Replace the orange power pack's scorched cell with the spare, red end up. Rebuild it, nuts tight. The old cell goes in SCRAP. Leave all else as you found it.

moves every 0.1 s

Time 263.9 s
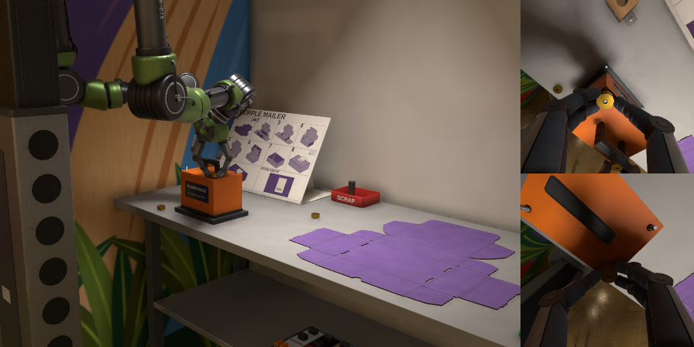C513 R466584629500600501600500500017t500483645i512517646m488516646e442526552 L460584665500600500600500497017t500517645i512483646m488483646e365526627

R499499500500549500500 L500499498500549500500t500484493i500514495m500512495
R499499500500559500500i500493498 L500498498500559500500t500489495i500511496m500508497
R500498500500562500500i500493498m500490497 L499498498500563499500t500491497i500510497m500507498
R500498500501564501500t500511496i500492497 L499498498499564499500
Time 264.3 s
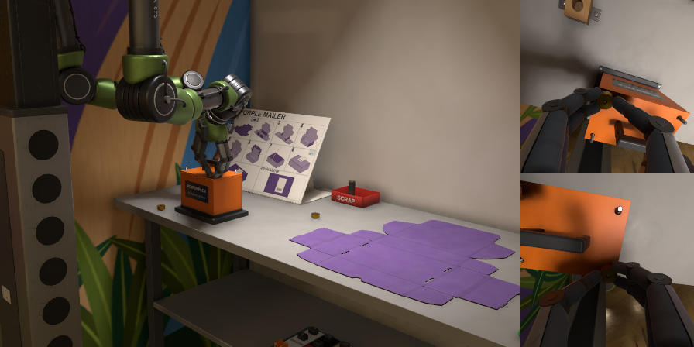C513 R466584629501600499580499440014t500484644i512515646m488515646e438526544 L459585665499600501578501437014t500515644i512484646m488484646e370526631

R500498500501564500500m500490497 L500498499499564499500
R500499500501563500500t500510497i500493498m500491497 L500498499499563500500t500491497i500509497m500506498
R500498500502548500500t500504499i500497499m500496499 L500498499499549500500t500496499i500504499m500503499
R499498500502529500500t500499500i500501500m500501500 Lt500501500i500499500m500499500
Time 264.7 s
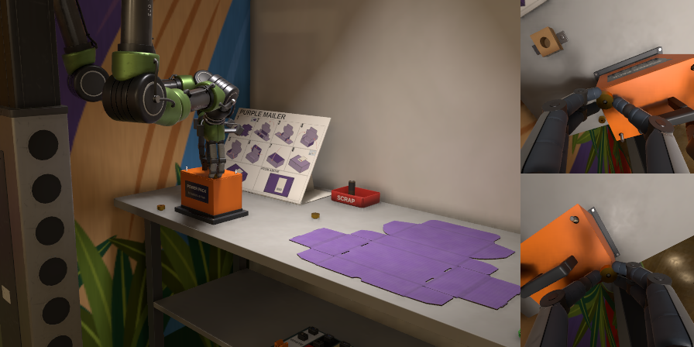C513 R467584629500600499530499405015t500483644i512515646m488516646e434525535 L459584665500600501527500404015t500516644i512483647m488483646e380524637

R499499500501499500500t500498500i500502500m500502500 L501498499500499500500t500502500i500498500m500498500
R498499499500471500500t500497500i500503500m500503500 L501499500500471500500t500503500i500497500m500497500
R498500499500451500500t500496500i500504500m500503500 L501499500500451500500t500504500i500497500m500497500
R498499499501441500500m500504500 L501499501500441500500i500497500
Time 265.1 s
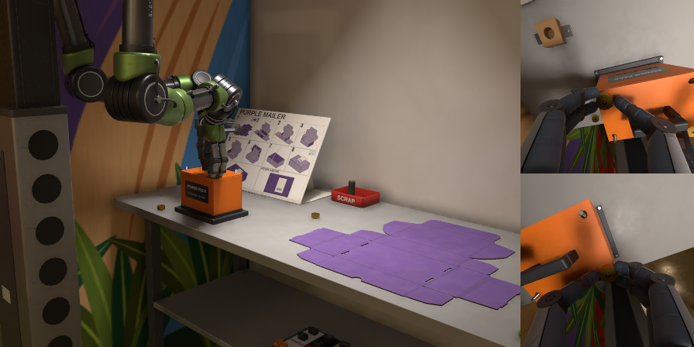C513 R466584629501600500555499416023t500479645i512519646m488519647e434525537 L460584665500600501552501415023t500519644i512480647m488479646e378524636

R499499500501438500500 L500500500500438499500m500498500
R499498500501436500500t500500501i500499501m500497500 L500499500500437499500t500500501i500503500m500502500
R499499499500436500500t500503501i500496501m500495500 L499499500500436499500t500498501i500505500m500504500
R498499499499437501500 L500499500500437498500t500497501i500505500
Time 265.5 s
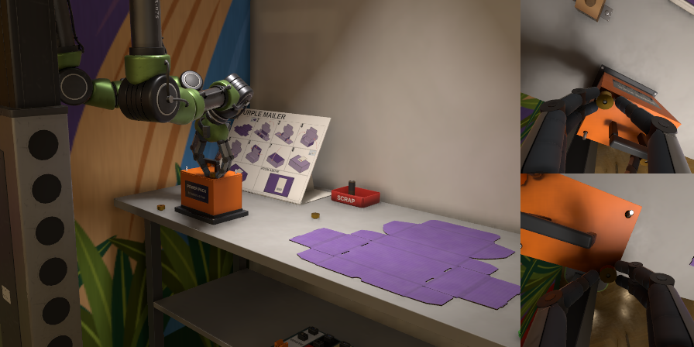C513 R466584629501600501595499470021t500480645i512518647m488518647e439526546 L460584666499600500594501467021t500519645i512482647m488481646e369526630

R498499499499451501500t500501500i500499500m500499500 L500499499501451498500t500500501i500501500m500500501
R499499499499470501500t500505498i500496498m500496498 L501499498501470498500t500495498i500505498m500504499
R499499499500486501500t500511495i500491496m500491496 L500499498t500489495i500510496m500508497
Rt500513495i500489496m500489496 Lt500486494i500512496m500511496
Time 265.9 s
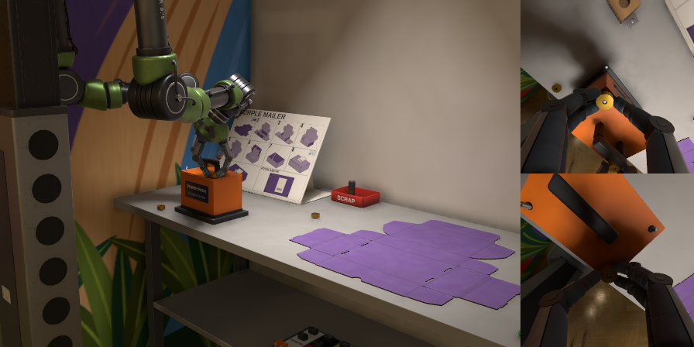C513 R466584629500600500600500504016t500483644i512516646m488516646e443526553 L460585666500600501600500501016t500516644i512483646m488482646e364526627

R499499499500498500500t500512495i500489496m500489496 Lt500487494i500513495m500512495
Rt500512495i500489496m500488496 Lt500486494i500514495m500513495
Li500515494
Rt500513495i500489496m500488496 Lt500486494
hold
Ri500488496
Rm500487496
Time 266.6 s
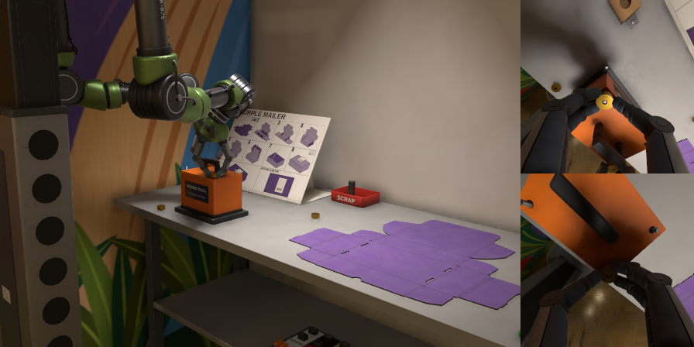C513 R466584629500600500600500505014t500484644i512515646m488515646e443526553 L460585666500600501600500502015t500515644i512483646m488483646e364526627

R499498499t500514495m500487495
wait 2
R499498500500519500500t500512495i500490496m500489495 L500498498499519500500
R499498500500539500500t500510496i500491497m500489496 L500498498499539501500
R499498500500555500500t500509496m500490496 L500498498500555500500
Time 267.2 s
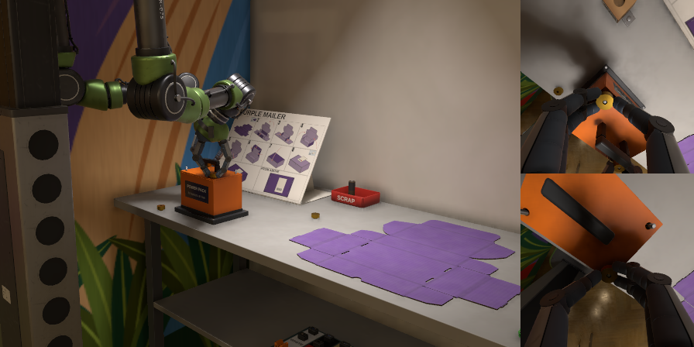C513 R466584629501600500599499490014t500484644i512515646m488515646e442526551 L460585666500600501599501487015t500515644i512483646m488484646e365526628

R499498500501561500500i500492497 L500498498500562500500t500491497i500511497m500507498
R500498500501563500500t500509497m500491497 L500498498499564499500m500506498
R500498500501564500500 L500498498499564500500t500490496i500512496m500507498
R500498500501564500500t500510496i500491497m500490496 L500498499499564500500t500488495i500514495m500508497
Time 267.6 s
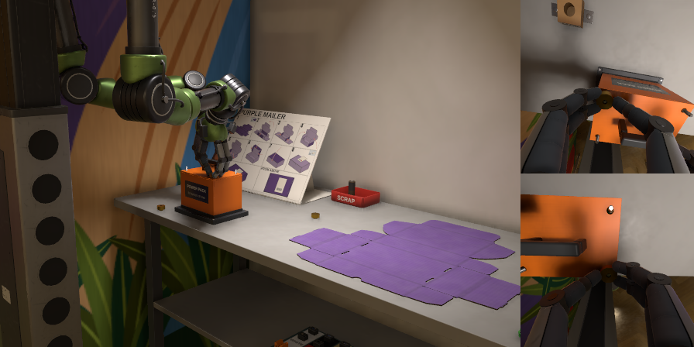C513 R466584629501600499572499431015t500483644i512515646m488515646e437526541 L459585665500600501570501429014t500515644i512483646m488485645e373525633

R500498500502561500500t500508497i500493498m500493497 L500498499499561500500t500491497i500510496m500506498
R499500499500488500500t500503499i500498499m500498499 L500499500500488500500t500497499i500504499m500502499
R499500499t500499500i500501500m500501500 Lt500501500i500499500m500499500
Rt500498500i500503500m500503500 Lt500502500i500497500m500498500
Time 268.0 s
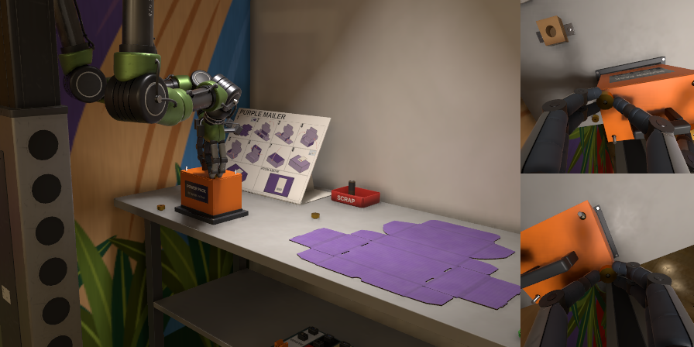C513 R466584629501600498546498411016t500482645i512515646m488515646e435526538 L459585665499600502547502412015t500516644i512484646m488484646e376525634

Rt500497500i500504500m500504500 Lt500503500i500496500m500497500
Rt500496500i500505500m500505500 L499500499t500504500i500495500m500496500
Ri500505500m500506500 Lt500505501i500495500m500495500
Rt500497500i500504500 Lt500505501
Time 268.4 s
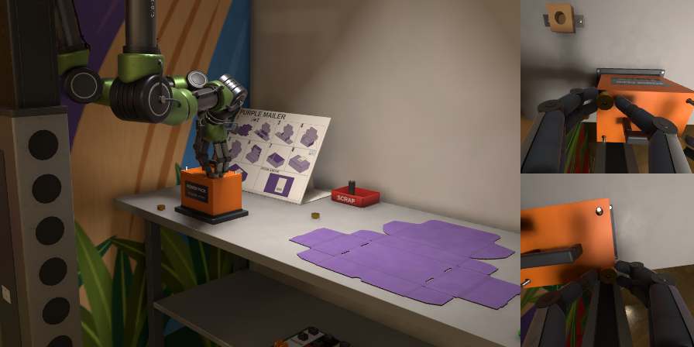C513 R466584629501600499567499426026t500478645i512521646m488521646e436526541 L459585665499600501565501424025t500520644i512478647m488479646e374525633

Lm500497501
R499499499501501500500t500498501
R499499499501496501500 Lt500502500
R499499499501481501500i500501500
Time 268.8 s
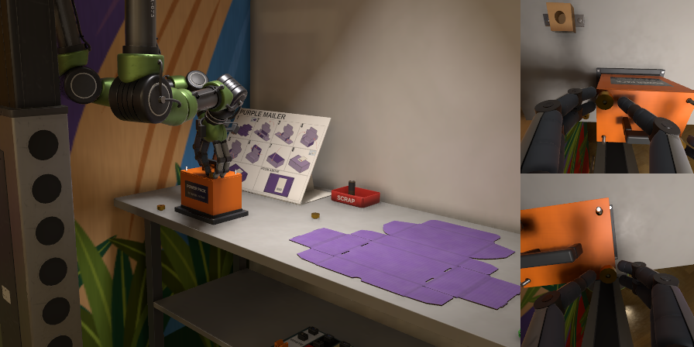C513 R466584629501600499567499426030t500476645i512523646m488524646e436526540 L459585665499600501565501424030t500523645i512476647m488476647e374525633

R499499499501465500500
R499499499501454500500
R499499500500448500500t500505500i500496501m500496501
R499499499500446501500
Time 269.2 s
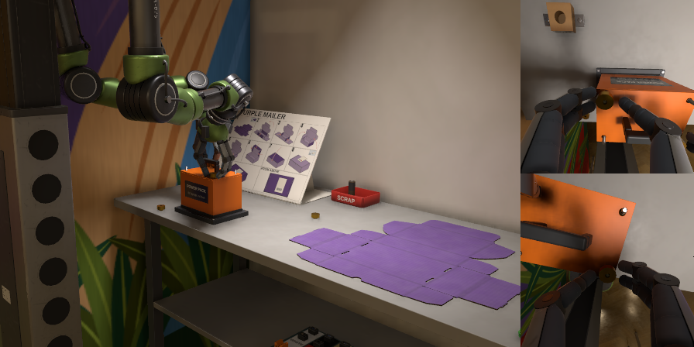C513 R466584629501600501592500460030t500476646i512523647m488523646e439526546 L459585665499600501565501424032t500525645i512476647m488476647e374525633

R499498499499450501500t500505500i500495500m500496500
R499498499500465501500t500504500i500495500m500495500
R499498499500480500500t500505499i500496499m500496499
Rt500510496i500492497m500492497
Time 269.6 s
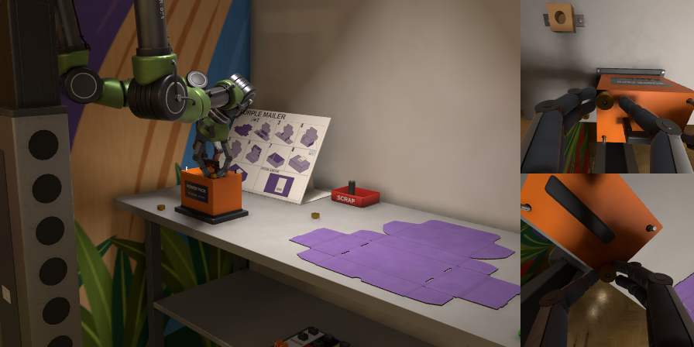C513 R466584629500600501600500503019t500481646i512517647m488518647e443526553 L459585665499600501565501424032t500525645i512476647m488476647e374525633

Rt500514494i500489496m500490496
Rt500509496i500494498m500494498
Rt500511495i500493497m500492497
Rt500513495i500492497m500491497
Rt500514494i500491496m500490496
R500499499500506500500i500490496m500489496
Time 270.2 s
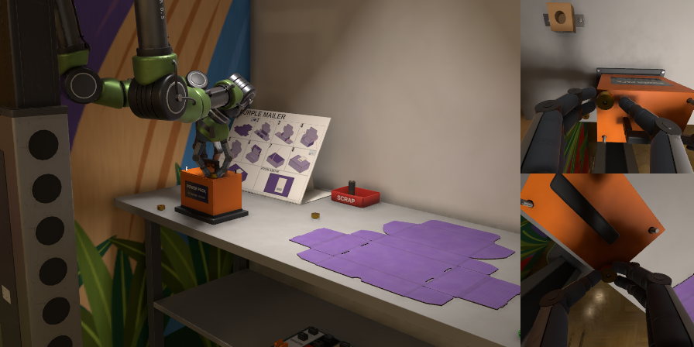C513 R466584629500600500600500505015t500484644i512515646m488516646e443526553 L459585665499600501565501424032t500525645i512476647m488476647e374525633

R500499500500523500500t500515494m500488496
R500499500500541500500t500516493i500489496
R500498500500554500500
R500498500500561500500
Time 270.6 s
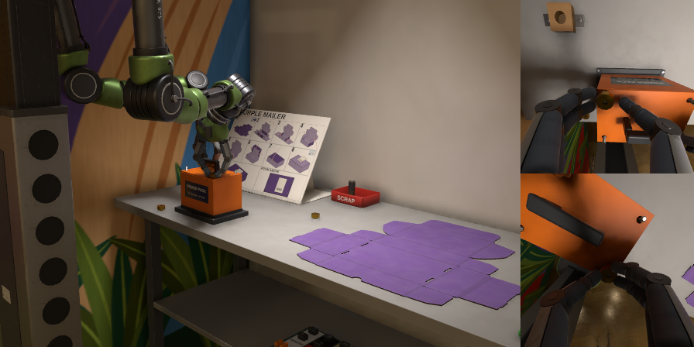C513 R466584629501600500596499472013t500484644i512514645m488515645e440526548 L459585665499600501565501424032t500525645i512476647m488476647e374525633

R500498500501563500500t500514494i500491497m500490496
R500498500501565500500
R500499499501565500500t500513495i500493498m500490497
R499499499500494500500t500509497i500496499m500493498
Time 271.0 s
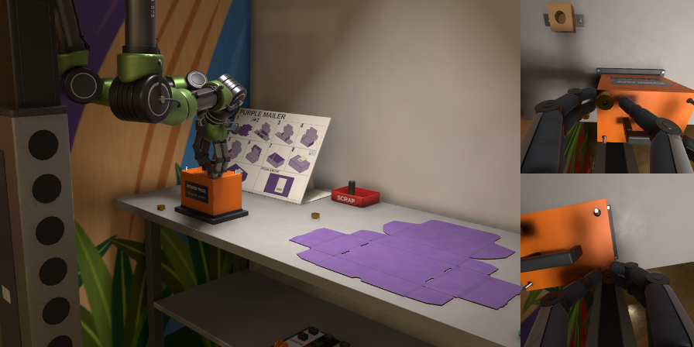C513 R466584629501600499564499423013t500484644i512513645m488516646e435526539 L459585665499600501565501424032t500525645i512476647m488476647e374525633

Rt500502499i500500499m500497499
Rt500499500i500503500m500500499 Lt500500501
Rt500498500i500504500m500501500
Rt500497500i500504500m500503500
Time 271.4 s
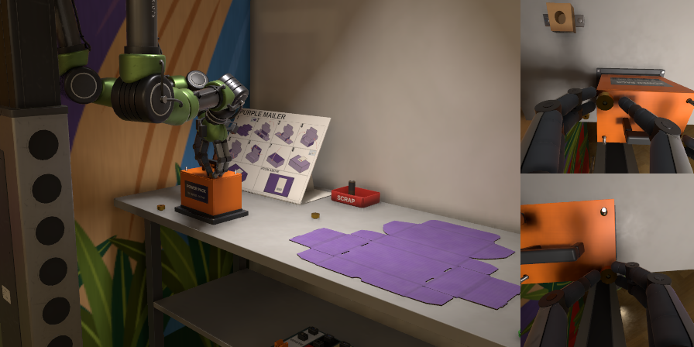C513 R466584629501600499573499431017t500482645i512514645m488518646e437526542 L459585665499600501565501424031t500525646i512476647m488476647e374525633

Rt500496500i500507500m500504500
Rt500495500i500508501m500505500
Ri500506501
R500500500501499500500t500498501
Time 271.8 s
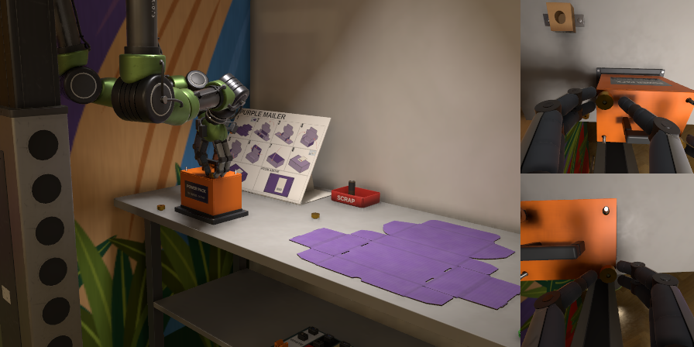C513 R466584629501600499574499433028t500477645i512522646m488522646e437526542 L459585665499600501565501424031t500524646i512476647m488476647e374525633

R500500500501498501500t500499501 L499500500499497499500
R499500499501488501500 L499500500499486499500
R499499499501477500500 L500499500499473499500t500500499
R498499499501468500500 L500499500499462500500
